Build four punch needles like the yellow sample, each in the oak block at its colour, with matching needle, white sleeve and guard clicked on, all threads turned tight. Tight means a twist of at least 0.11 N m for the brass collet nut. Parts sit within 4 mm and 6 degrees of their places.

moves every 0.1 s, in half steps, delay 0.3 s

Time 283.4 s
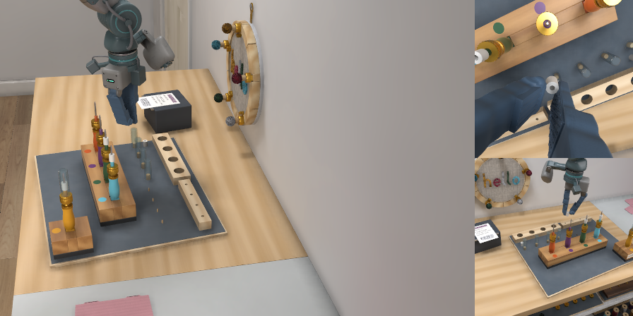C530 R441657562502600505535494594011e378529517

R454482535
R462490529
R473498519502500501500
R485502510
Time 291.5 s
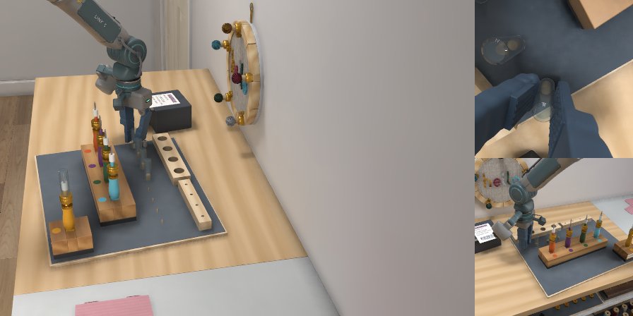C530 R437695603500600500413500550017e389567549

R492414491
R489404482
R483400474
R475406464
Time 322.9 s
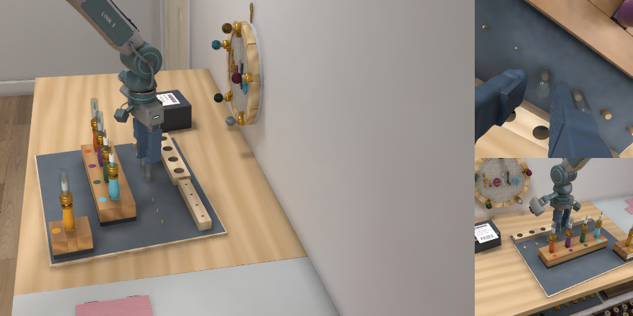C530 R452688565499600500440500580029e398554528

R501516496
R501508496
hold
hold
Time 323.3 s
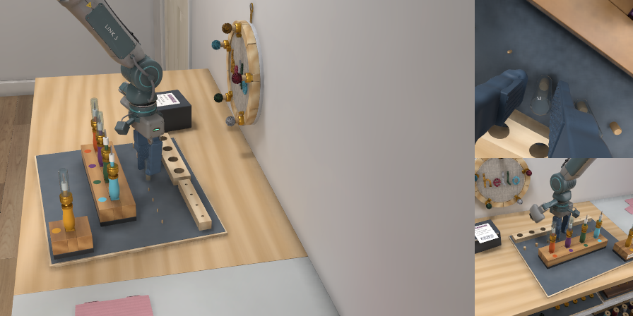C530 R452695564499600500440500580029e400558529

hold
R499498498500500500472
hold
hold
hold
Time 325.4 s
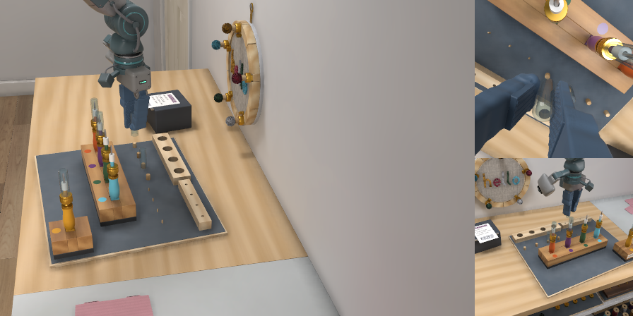C530 R445659557500600500440500580017e385534518

R465470463
R470480468
R478490477
R487500486
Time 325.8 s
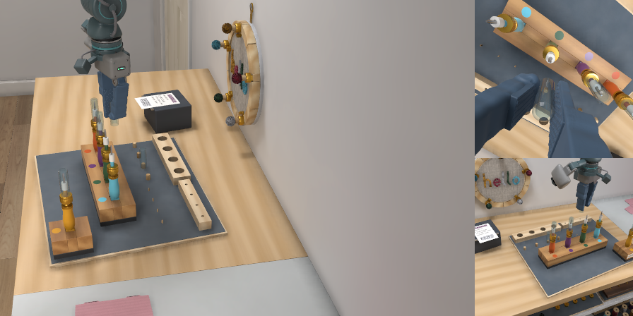C530 R436649547500600500440500580017e375524509

R494506492
R497508495
R499506498
hold
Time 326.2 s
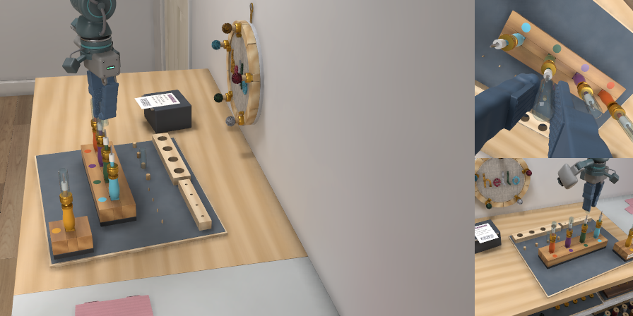C530 R432648543499600500440500580017e371521506

hold
hold
R499502498
R498508499
R498518499
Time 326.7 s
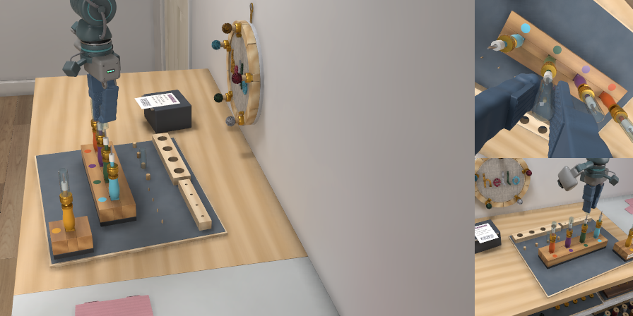C530 R432650543499600500440500580017e372521506

R498522499
R499522498
R499516498
R499512498
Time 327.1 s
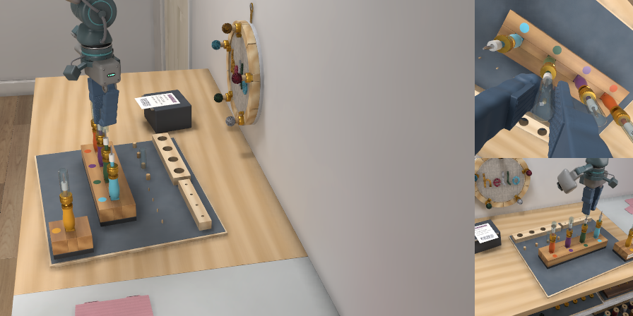C530 R432653543499600500440500580017e373522507

R499508498
hold
hold
hold
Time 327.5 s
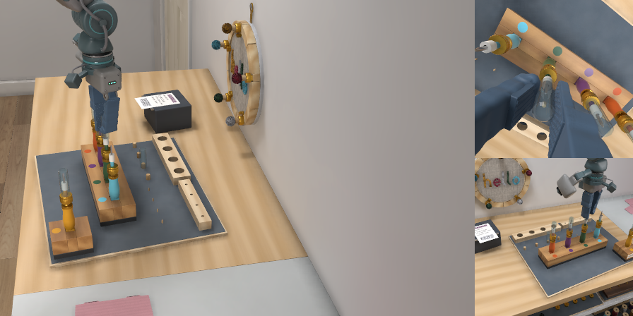C530 R432657543499600500440500580017e376524509

R497502497
R497510497
R499518498
R499522498
R499520498
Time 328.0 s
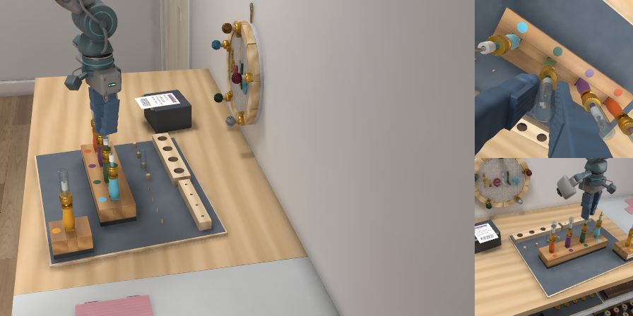C530 R432658543499600500440500580017e376524509

R497518497
R498514499
R498514499
R499518498
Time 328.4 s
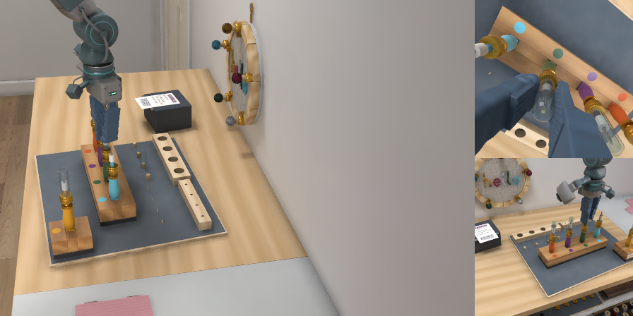C530 R432663543499600500440500580017e378526510

R497522497
hold
hold
hold
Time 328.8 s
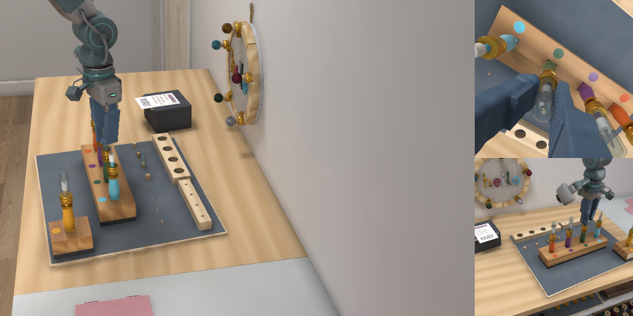C530 R432663543500600500440500580017e379527511

R496512499
R496504499
R497496497
R497490497
R497484497
R496482499
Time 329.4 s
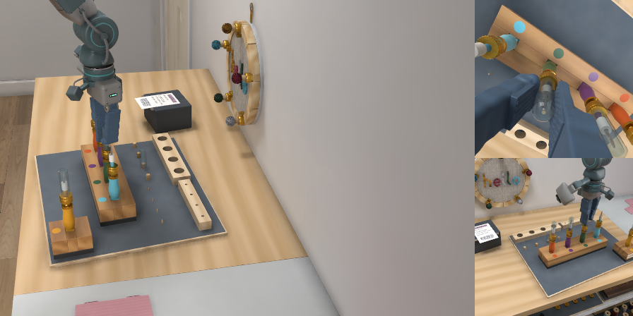C530 R433663543499600499440500580017e379527511

hold
hold
hold
R499502498
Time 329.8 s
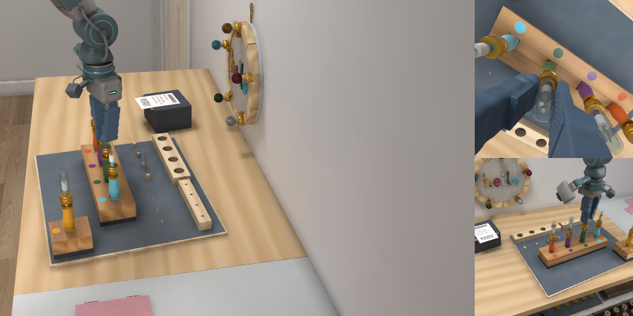C530 R432661543500600500440500580017e378526510

R499506498
R499508498
R499506498
hold
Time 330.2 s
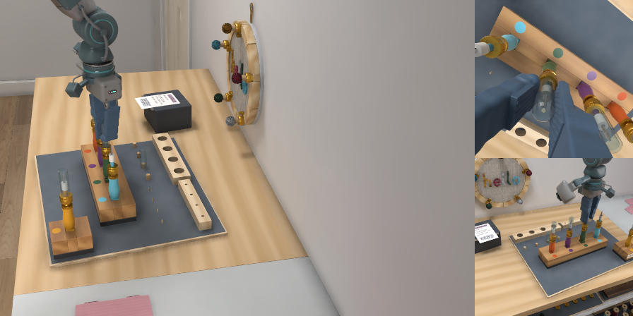C530 R432662543499600500440500580017e378526510

hold
hold
R498498499500500500512
hold
hold
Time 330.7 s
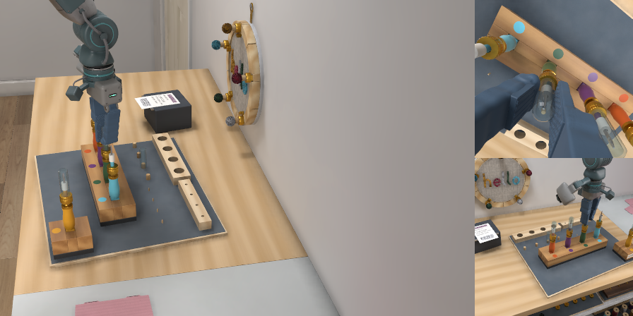C530 R432663543499600500440500580017e379526511

hold
R497492497
R496484499
R496472501
R496456501
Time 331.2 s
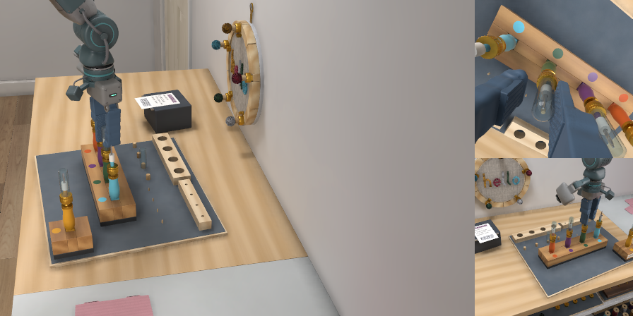C530 R432663543499600500440500580029e379526511

R496446501
R498444501
R504454509
R512468524
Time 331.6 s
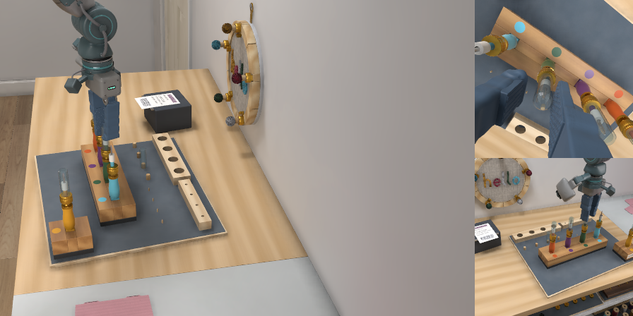C530 R432656544500600500440500580029e374523508

R519484543
R526502562
R531516574
R533528580
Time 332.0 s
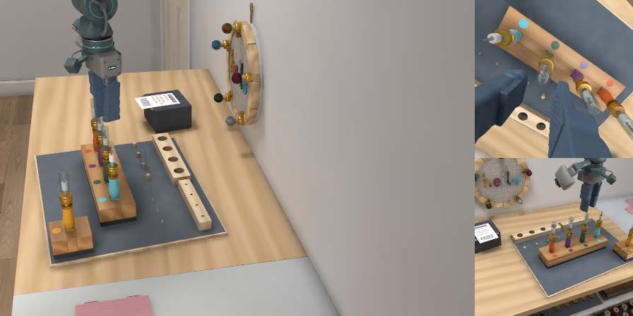C530 R433648547500600500440500580029e372522508

R533540579
R531556572502500499500
R525568557
R517576541
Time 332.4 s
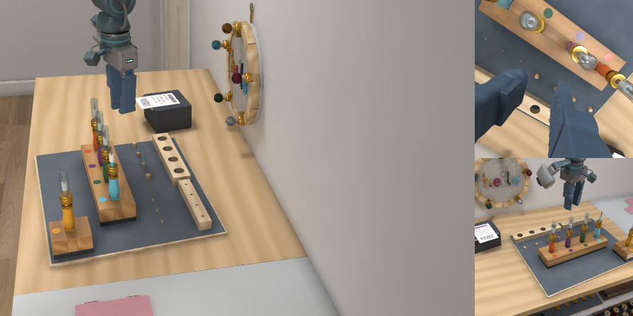C530 R441653564499600499440500580029e381532520

R511574526
R506568514
R502556507
R499544502
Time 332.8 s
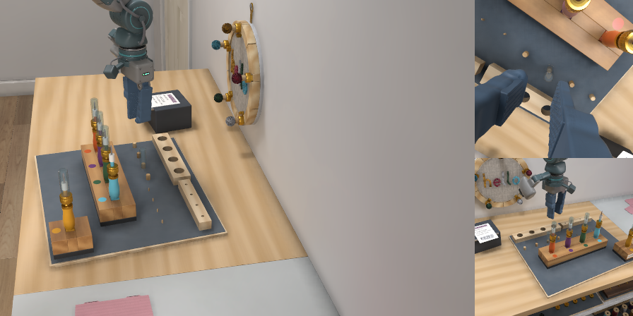C530 R446668576499600499440500580029e389545530

R498530499
R498520499
R498508499
hold
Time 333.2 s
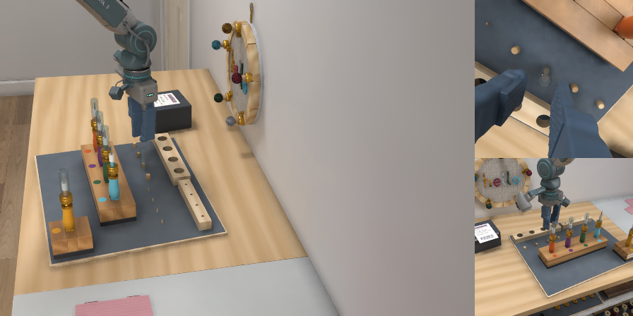C530 R447680578499600500440500580029e392552533

R499498498
hold
hold
R499502498
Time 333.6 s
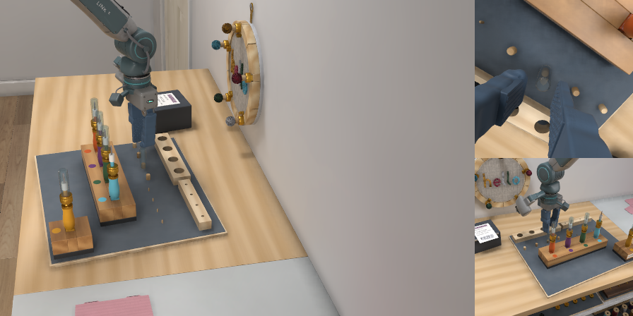C530 R447682578500600500440500580029e392552533

R499508498
R499518498
R499528498
R499536498
R497536497
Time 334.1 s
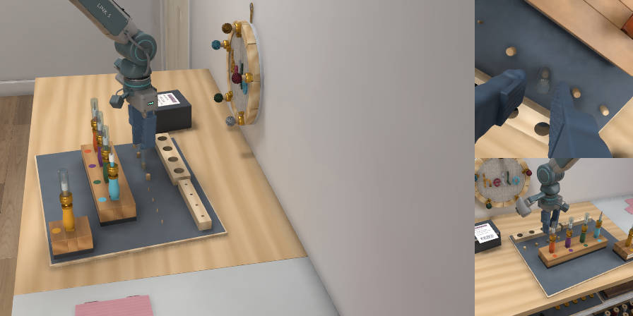C530 R447685578499600500440500580029e393554534

R499532498
R499524496
R500516494
R499508496
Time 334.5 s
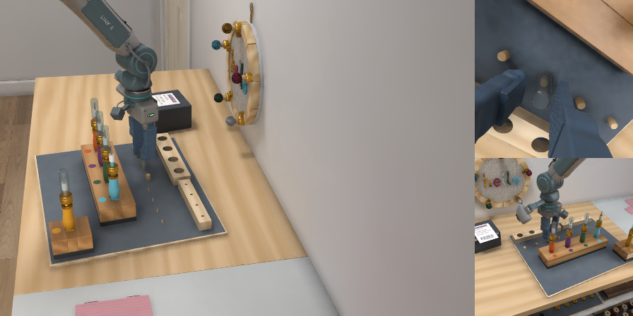C530 R447692578499600500440500580029e395558536

hold
R499498498
hold
hold
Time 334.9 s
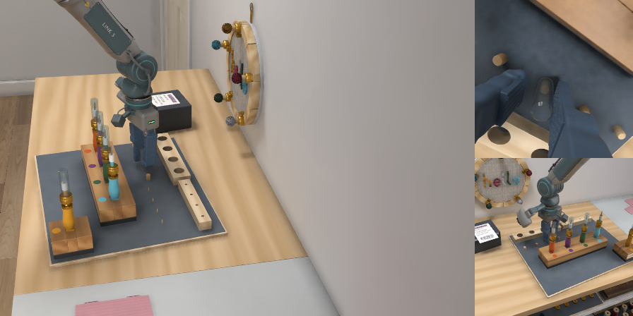C530 R447696577500600500440500580029e397561536

R499498498500500500472
hold
hold
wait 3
R498490499
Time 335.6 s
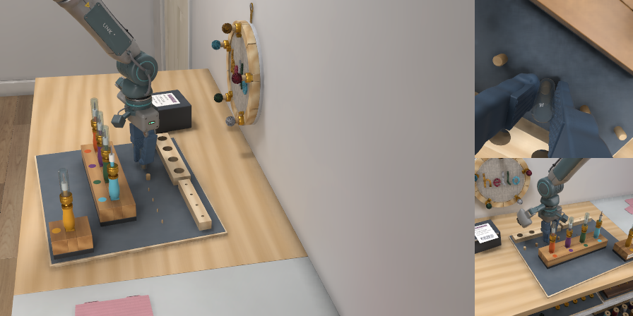C530 R447696577499600500440500580017e397561536

R498482499
R499466498
R499448496
R501428484
R501416467
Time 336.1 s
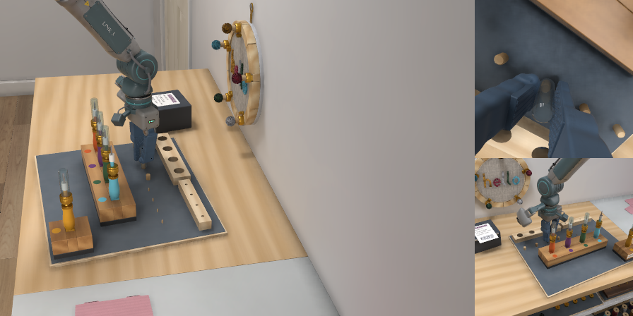C530 R447695577500600500440500580017e396560536

R503414447
R506422429
R507432419
R503438411
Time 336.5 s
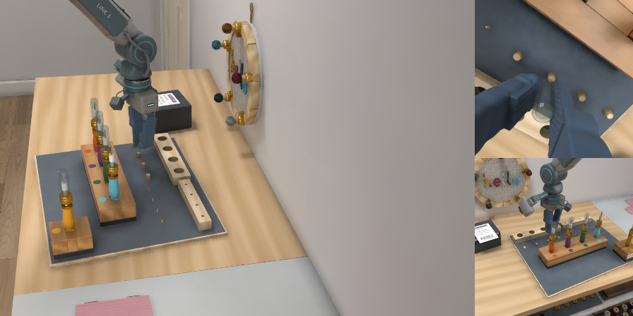C530 R448678573500600500440500580017e391547528

R495440409
R487442411
R479444415
R474446419
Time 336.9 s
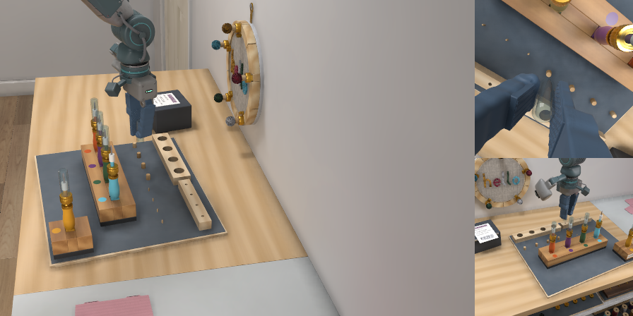C530 R449664555500600501440499580017e387534515

R469450426
R471458435
R475470445
R479482456
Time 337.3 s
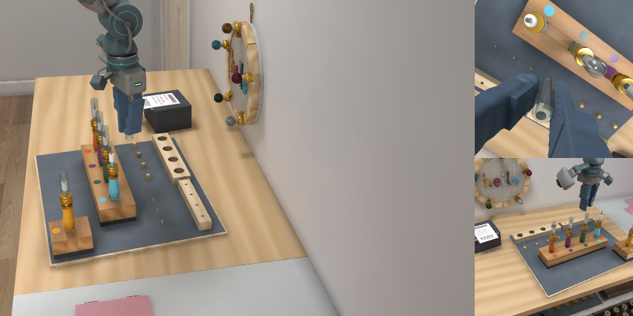C530 R444653537500600501440499580017e378524504

R484492468
R491500483
R494506492
R497510497
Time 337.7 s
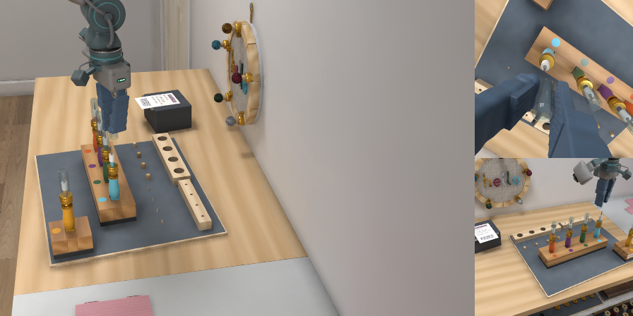C530 R439647527500600501440499580017e373520498

R499508498
hold
hold
hold
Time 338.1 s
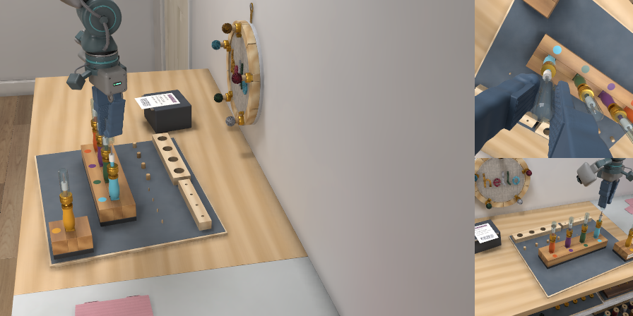C530 R439649525499600500440500580017e374520498

R498502499
R499508498
R499518498
R499522498
R499522498
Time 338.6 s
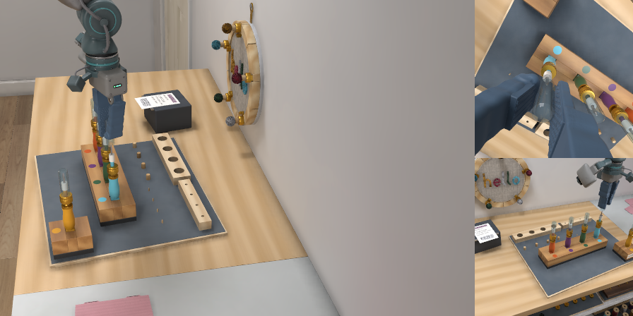C530 R439650525499600500440500580017e375520499

R498518499
R498512499
R496506499
R497502497
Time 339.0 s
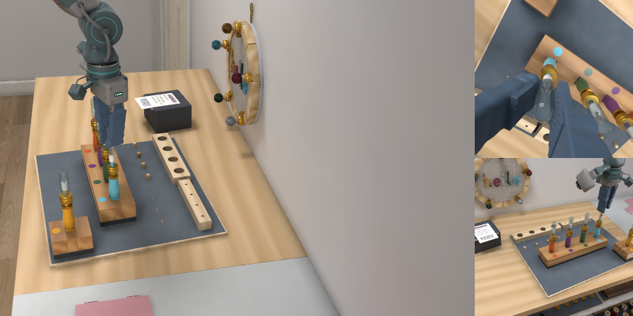C530 R439655525499600500440500580017e377522500

hold
hold
hold
R498502499
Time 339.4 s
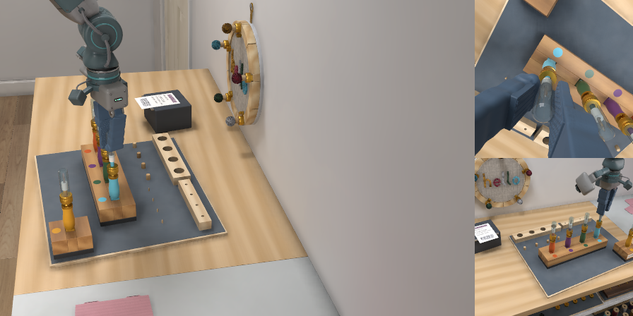C530 R439657525499600500440500580017e378523500

R498508499
R499518498
R499524498
R499522498
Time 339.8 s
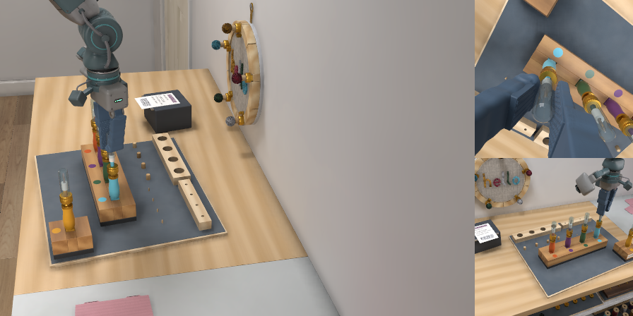C530 R439658525499600500440500580017e379523501

R498516499
R496514499
R496514499
R497518497
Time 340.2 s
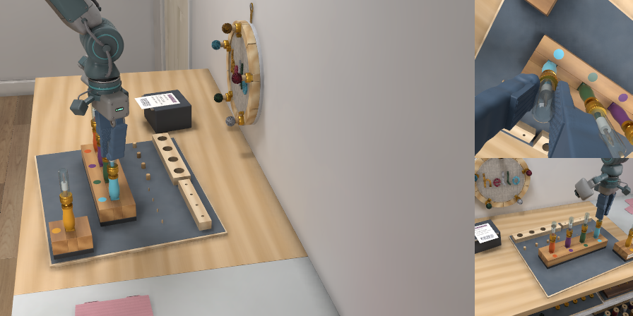C530 R439663525499600500440500580017e382526502

R499522498
hold
R497520497500500500500
hold
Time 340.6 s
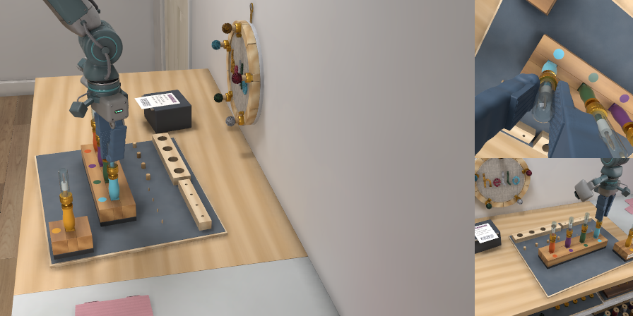C530 R439663525500600500440500580017e383526502

hold
R497512497
R497502497
R497496497
R497490497
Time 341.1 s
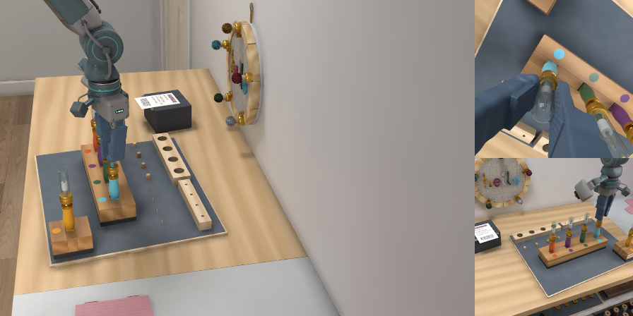C530 R439663525500600500440500580017e382526502

R496484499
R496482499
hold
hold
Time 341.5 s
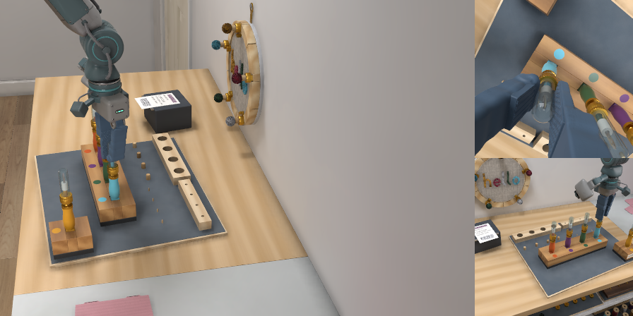C530 R439663525500600500440500580017e381525501

hold
hold
R499500498
R499506498
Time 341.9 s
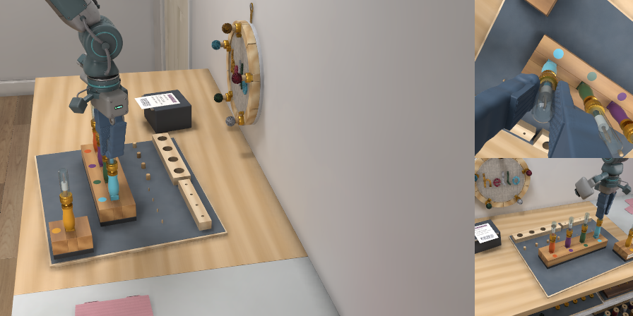C530 R439661525500600500440500580017e381524501

R499508498
R498508499
hold
hold
hold
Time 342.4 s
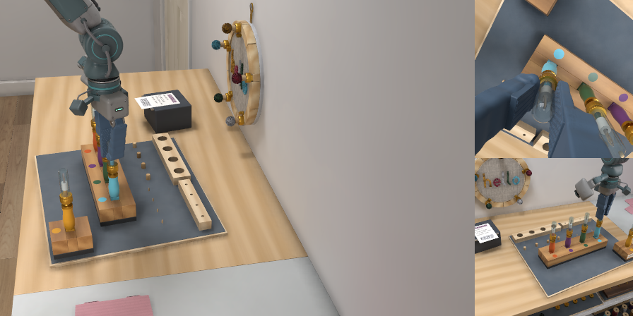C530 R439663525500600500440500580017e381525502

R499498498500500500519
hold
hold
hold
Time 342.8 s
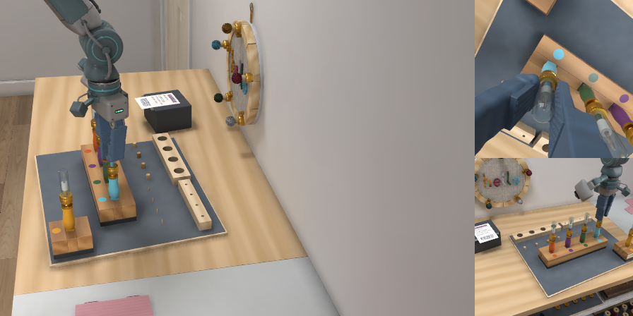C530 R439663525500600500440500580018e382526502

R496496499
R496488499
R496478501
R496460501
R496442501
